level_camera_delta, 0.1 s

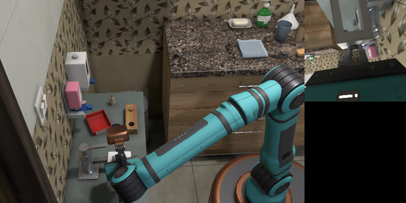R -119 1002 701, -22 57 79, -96 0 -27, 21. Camera 1202, 0 72 70, 100 0 0

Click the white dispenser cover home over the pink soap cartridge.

R526443528500485500479
